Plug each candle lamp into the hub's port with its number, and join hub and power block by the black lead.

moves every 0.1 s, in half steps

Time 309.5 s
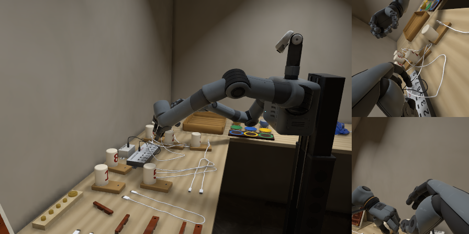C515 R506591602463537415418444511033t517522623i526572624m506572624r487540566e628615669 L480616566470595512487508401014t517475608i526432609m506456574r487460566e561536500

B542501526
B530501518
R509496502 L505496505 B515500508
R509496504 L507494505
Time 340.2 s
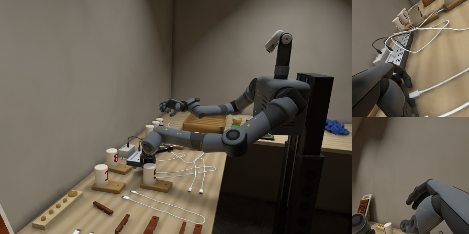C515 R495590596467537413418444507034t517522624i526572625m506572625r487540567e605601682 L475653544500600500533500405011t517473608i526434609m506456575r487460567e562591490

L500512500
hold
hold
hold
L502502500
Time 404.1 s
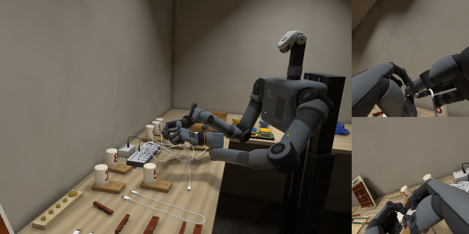C515 R500606547484535408403509521010t517533623i525560625m506560625r487540567e604626624 L497609541415547522551569551003t517468607i525442608m506455564r486457556e603598472

Rt500504500i499494500m500495500
R500500500t500504500i499493499m500495500
Rt500504500i499492499m500499500
Rt500504500i499492499m500501499
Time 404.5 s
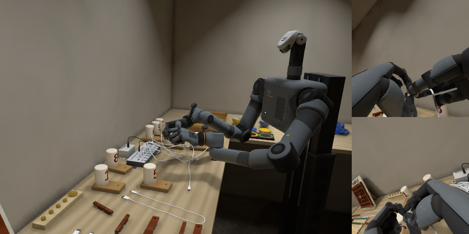C515 R500606547484535408403509521003t517537624i524556626m506557625r487540567e604626624 L497609541414547522551569551003t517468607i525442608m506455564r486457556e603598472

Rt500501500i499492499
Ri500494498m500498499
Rt501512496i499491496m500492498r500500499
Rt503523491i499486494m500487495r500500497
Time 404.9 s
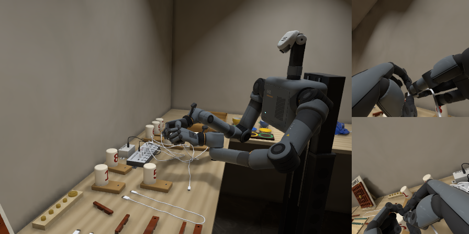C515 R499606547484535408403509521000t517539623i524553625m506556624r487540566e604626624 L497609541414547522551569551003t517468607i525442608m506455564r486457556e603598472

Rt504530486i499482492m500485493
Rm500485492r500500497
Rr500500497
Rr500500497
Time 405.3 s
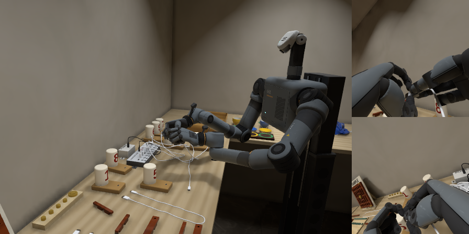C515 R499606547484535408403509521000t518542623i524552625m506556624r487540562e604626624 L497609541414547522551569551003t518468607i525443608m506455564r486457556e603598472

Rr500500497
Ri499483492r500500497 L500500500
hold
Rt503527486r500501497
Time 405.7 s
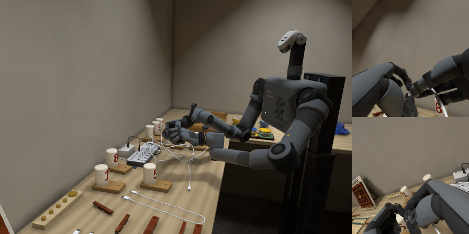C515 R500606547484535408403509521000t518541623i524552625m506556624r487540559e604626624 L497609541414547522551569551003t518468607i525443608m506455564r486457556e603598472

hold
Li499509495
Rr500501499 Lt501496499i500504498
Lt500501500i500499500
hold
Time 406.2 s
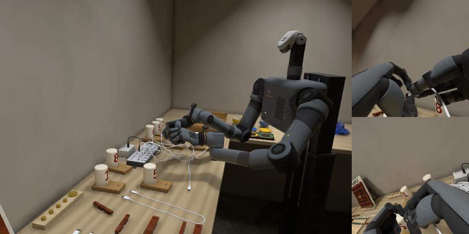C515 R499606547484535408403509521000t518542623i524552625m506556624r487542557e604626624 L497609541414547522551569551004t518469607i525442608m506455564r486457556e603598472

Lt500502500i500498500
Lt500502500i500497500
Lt500504500i500496500
Lt500504500i501492501m500501505r500501504
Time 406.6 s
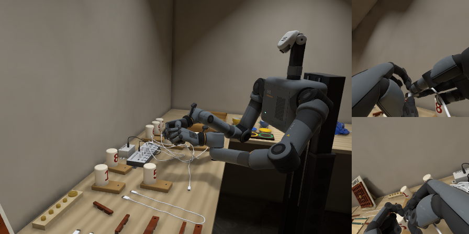C515 R500606547484535408403509521000t518542623i524552625m506556624r486542557e604626624 L497609541414547522551569551007t518472607i525441606m506455564r486457556e603598472

Lt500502501i501491503m500502507r500501505
Li501490503m500502508r500501505
Li501493503m500500506r500501505
L503496497m500499504r500501505
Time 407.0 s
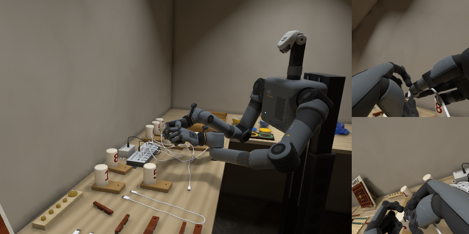C515 R500606547484535408403509521000t518542623i524552625m506556624r486542557e604626624 L497609541414547522551569551013t517474608i526431609m506457572r487459563e603598472

L512494491i500500501
L521490485i500503500
L529488481i500504499m500500501r500500501
L523490485
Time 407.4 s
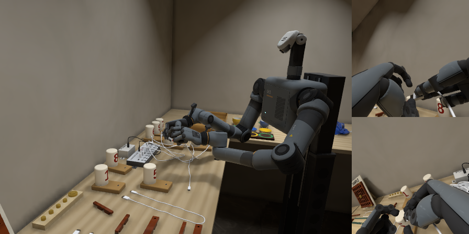C515 R500606547484535408403509520000t518542623i524551625m506556624r486542557e604626624 L501607539415547522551569551013t517474608i526432610m506456574r487460566e606597468

L511496493
L502498500
hold
L500500500
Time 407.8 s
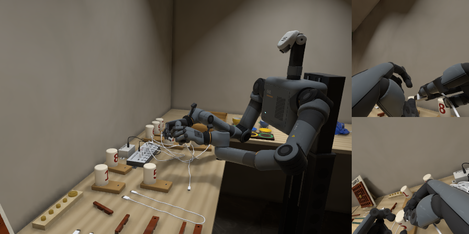C515 R500606547484535408403509520000t518542623i524551625m506556624r486542557e604626624 L502607538415547522551569551012t517474608i526434609m506456575r487460566e607597467

R490504512507498503500e483492524 L503500495
R474510530517494504500e464482549 L506500488
R459514546526490508500e452472560 L507502486
R454516551533486511500 L507504486
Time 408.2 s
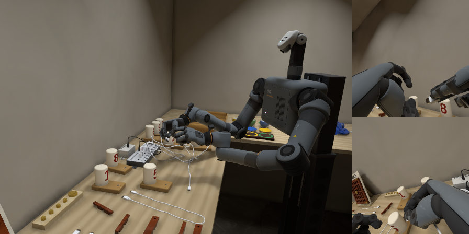C515 R495609552486545412401503517000t518542623i524551625m506556624r486542557e598623633 L504607536414547522551569551012t517474608i526434609m506456575r487460566e609597465

R453514554540484514500 L508504482
R452514552547482516500 L512502479
R454514549551482517500 L513500477
R456514549551482517500 L511502477e514488480
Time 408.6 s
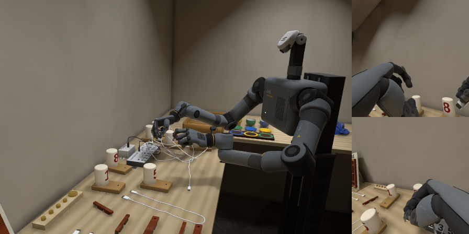C515 R486613562491567426401491504000t518542623i524551625m506556624r486542557e586612644 L505608532415547522551569551012t517474608i526434609m506456575r487460566e612596462

R456516549551480517500 L511502477e513488483
R456516549551480517500 L510502479502500502500e515492484
R455516547549482518500 L510502479
R457520546549482518500 L510502481
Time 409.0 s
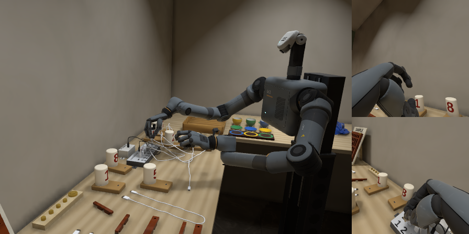C515 R475618575489590459404479481000t518542623i524551625m506556624r486542557e576601650 L508608527414546522551569552012t517474608i526434609m506456575r487460566e615594459

R459524546545482517500 L509502484
R459528546540484514500 L507502486
R466538538531488511500 L506500488
R477552526523492509500
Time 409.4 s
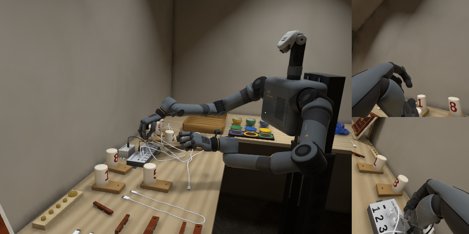C515 R466625585482597485410478463000t518542623i524551625m506556624r486542557e572595650 L510608524414546522551569552012t517474608i526434609m506456575r487460566e618592457

R487556515513496505500
R495548505
R500534500
hold
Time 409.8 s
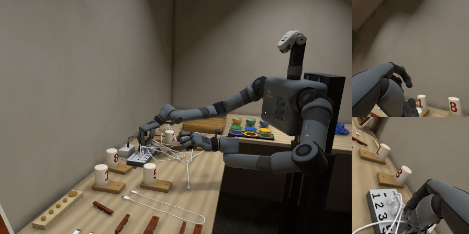C515 R465635588480598490411478460000t517542623i524551624m506556624r486542557e572597648 L510608524414546522551569552012t517474608i526434609m506456575r487460566e618592457

hold
hold
hold
hold
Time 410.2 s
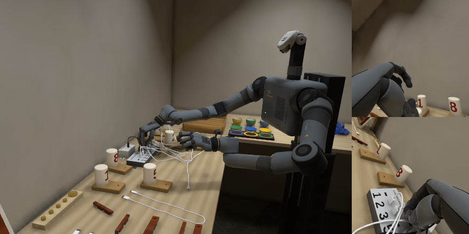C515 R465635588480598490411478460000t517542623i524551624m506556624r486542557e573597648 L510608524414546522551569552012t517474608i526434609m506456575r487460566e618592457

L500500498
hold
hold
hold
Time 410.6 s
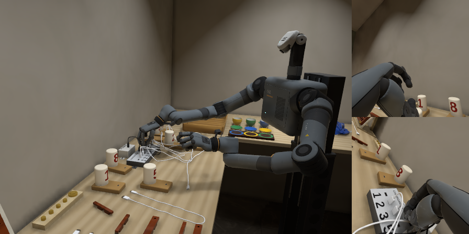C515 R465635587480598490411478460000t517542623i524551624m506556624r486542557e573597648 L510608523414546522551569552012t517474608i526434609m506456575r487460566e618592456

hold
hold
hold
hold
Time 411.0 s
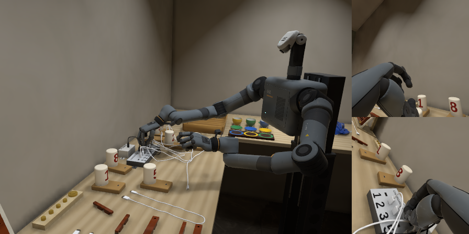C515 R465635587480598490411478460000t517542623i524551624m506556624r486542557e573597648 L510608523414546522551569552012t517474608i526434609m506456575r487460566e618592456

hold
hold
hold
hold
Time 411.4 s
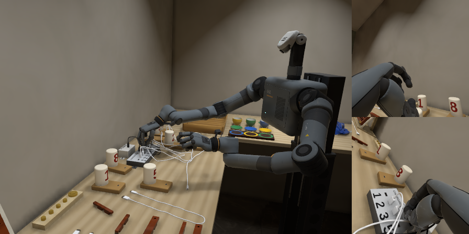C515 R465635587480598490411478460000t517542623i524551624m506556624r486542557e573597648 L510608523414546522551569552012t517474608i526434609m506456575r487460566e618592456

hold
hold
hold
hold
